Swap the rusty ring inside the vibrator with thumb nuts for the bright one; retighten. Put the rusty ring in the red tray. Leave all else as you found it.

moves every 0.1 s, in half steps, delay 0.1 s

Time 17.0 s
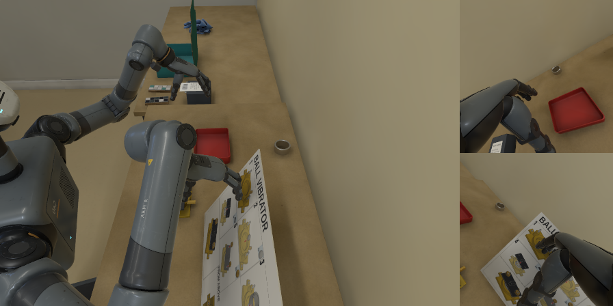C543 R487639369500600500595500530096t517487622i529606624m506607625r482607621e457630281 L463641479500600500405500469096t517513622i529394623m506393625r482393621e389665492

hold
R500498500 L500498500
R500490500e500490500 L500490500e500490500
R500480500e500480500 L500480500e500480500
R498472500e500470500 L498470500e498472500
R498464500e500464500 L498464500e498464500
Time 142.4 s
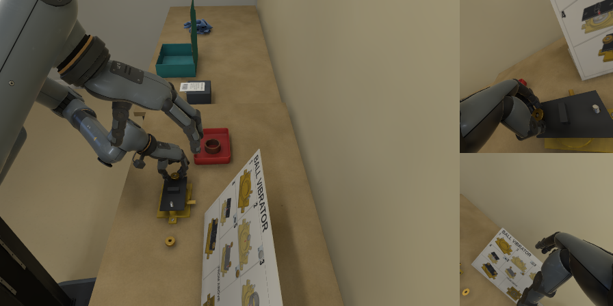C543 R470577344500600500599500513096t517487622i529606623m506607625r482607621e426568263 L454680420500600500411500454023t517473623i525434624m506434625r487460566e362641466

Lt501490498i500504499m500505498
L500500502t501490498i500505499m500505498r500500497
Lr500500497
Lt500489497i500506498m500506498
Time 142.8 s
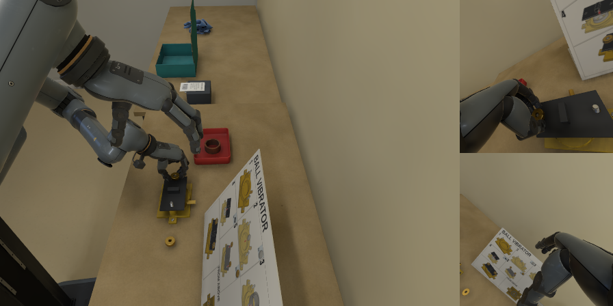C543 R470577344500600500599500513096t517487622i529606623m506607625r482607621e426568263 L454680420500600500411500454020t517472623i525435624m506436624r487460562e362641466

Lr500500497
hold
L500500500500520500500i500505499r500500497
L500500500500550500500
L498500500500578500500t501487497r500499498e483434568
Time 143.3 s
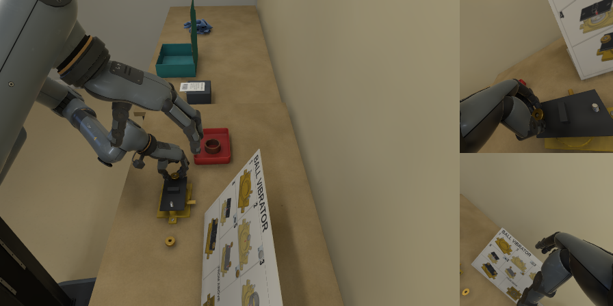C543 R470577343500600501599500513096t517487622i529606623m506607625r482607621e426568263 L454680420499600500404499471020t517472623i525435624m506436624r487460558e360638470

L498502498500598500500i500506499
L500502498498608500500t501486497m500507498r500499499
L498504496498608500500t502484496i499508498m500508497r500499499
L497504494498600500500t502483495r500499499
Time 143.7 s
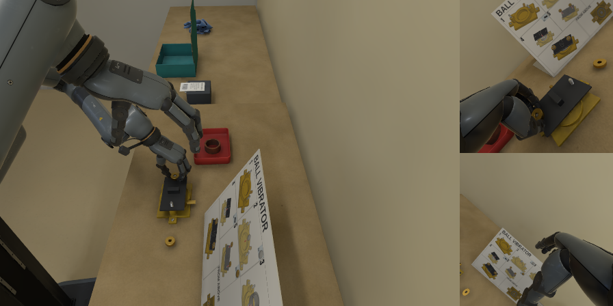C543 R470577344500600500599500513096t517487622i529606623m506607625r482607621e426568263 L454680421499600501407499537020t516472623i525435624m506436624r487459557e363617486

L498506496498590502500r500499499
L498506496498584502500
L496506496498584502500
L496504496496586502500
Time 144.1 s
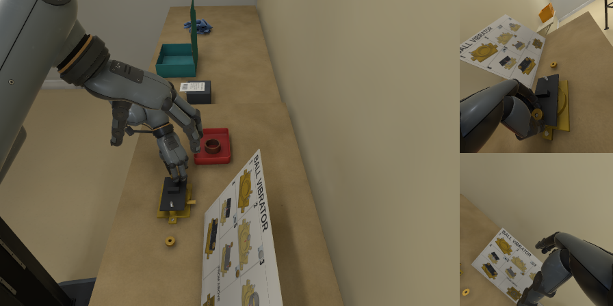C543 R470577344500600500599500513096t517487622i529606623m506607625r482607621e426568263 L454679421500600502457499590019t516472623i525436624m506436624r486457556e376602489

L496504496496590502500
L498504496498598502500
L497504494498606502500
L497504494498612502500
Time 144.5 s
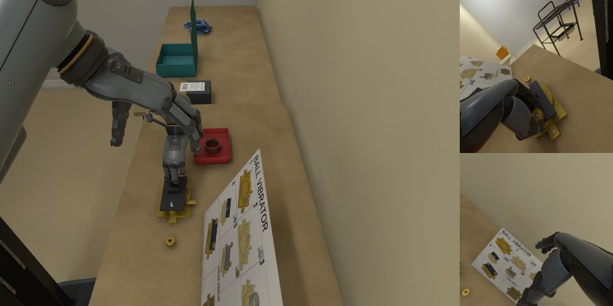C543 R470577344500600500599500513096t517487622i529606623m506607625r482607621e426568263 L454679421501600501518499598019t516472623i525436624m506436624r486457556e390606483

L497504494500608502500
L497504494500594502500
L495504494500572502500t501488497i500504499m500504499
L495504494500538502500t500497500i500501500m500501500
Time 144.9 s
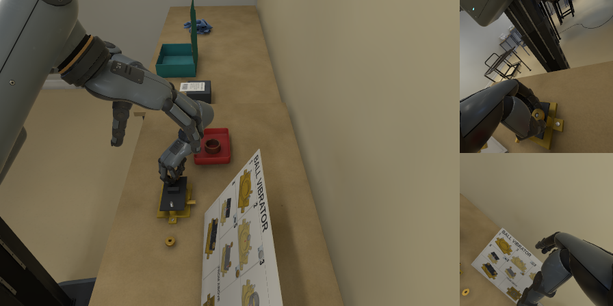C543 R471577344500600500599500513096t517487622i529606623m506607625r482607621e426568263 L454679421500600500582500557020t517473623i525436624m506437624r486457556e403608473

L495504494500504502500t499500500i500499500m500499500
L495504494500466502500t499501500i500498500m500498500
L496502496502434502500t499501499i500497500m500497500e463494532
L496502498502410502500t500501499i500497500m500496500
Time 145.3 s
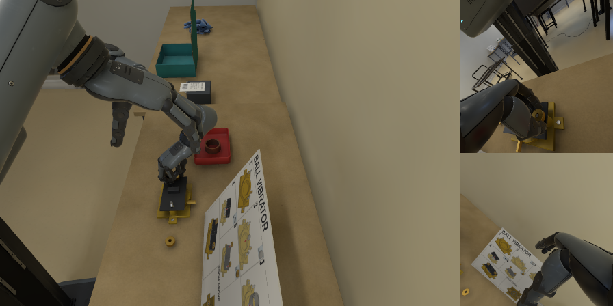C543 R471577344500600500599500513096t517487622i529606623m506607625r482607621e426568263 L454680421500600500574500567024t516476624i525435624m506436624r486457556e400608476

L498500498500394500500t501502499i500496500m500496500
L496498498500390500500e419480553
L498498498500392500500m500498500
L500500498500400498500m500498500r500500501
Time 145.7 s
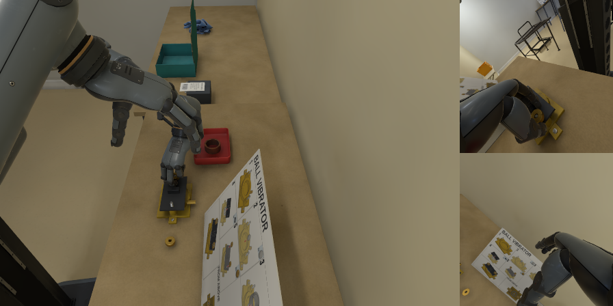C543 R470577344500600500599500513096t517487622i529606623m506607625r482607621e426568263 L454680421499600502505498600030t517478623i526431624m506432624r486457556e384604486

L500500498500408498500i500499500m500498500r500501505
L500500496498410500500t500500501i500498501m500498501r500503506e431522512
L500498496498412498500m500498501r500502507e421564494
L500496498500410498500r500501505
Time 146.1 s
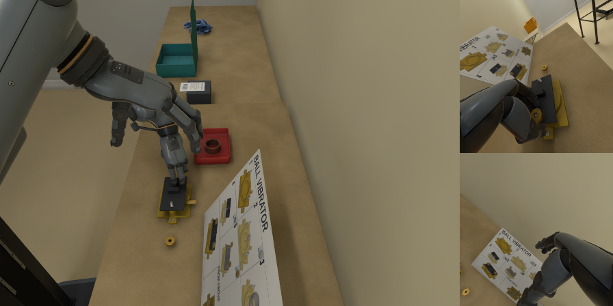C543 R471577344500600501599500513096t517487622i529606623m506607625r482607621e426568263 L454680421498600501440498580033t517479623i526429625m506430624r487459561e369609489

L500496500500402498500r500500504
L502496500500394496500
L504498502500388498500
L502498502502390498500t500496500i500505500m500504500r500500501
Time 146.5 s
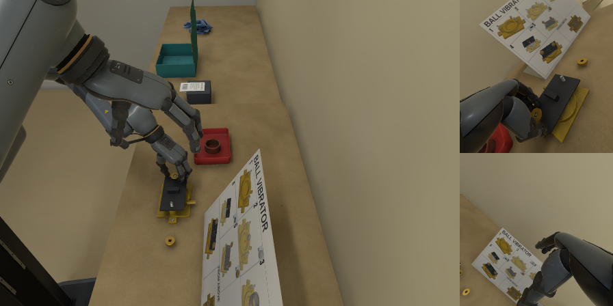C543 R470577344500600500599500513096t517487622i529606623m506607625r482607621e426568263 L454680421499600500402499518033t517478624i526429625m506429625r487460566e358629478

L500498502502404500500t500494500i499507500m500505500
L500498500502426500500i499507500m500505500
L500500498502458500500t500495500m500505500
Lt500499500i500503499m500501500
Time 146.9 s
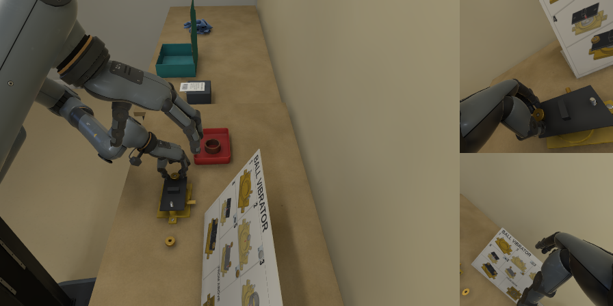C543 R470577343500600500599500513096t517487622i529606623m506607625r482607621e426568263 L454679421499600500410499457024t517474624i525434625m506434625r487460567e360643464

Lt501492498i500506498m500503499r500500499
Lt502485496i499509497m500506497r500500497
L498500500500506500500t502485495i499509497
L500500500500534500500t501489497i499508498m500504498r500500497
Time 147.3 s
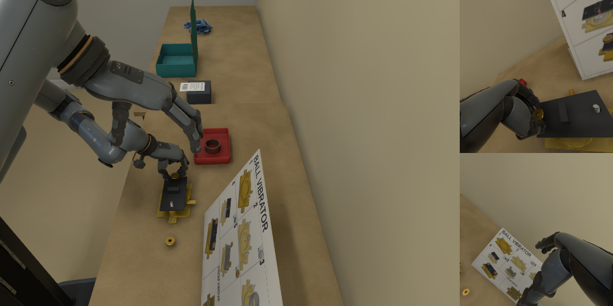C543 R470577344500600500599500513096t517487622i529606623m506607625r482607621e426568263 L454680421499600500411500455021t517472623i525435625m506436624r487460565e360643464

L500500500500564500500t501489497r500500497
L500500500500590500500t502488497r500500497e491426581
L500500498498604498500t502486496i499509497r500500497
L498502496498608500500t502485496i499510497m500505498r500500497
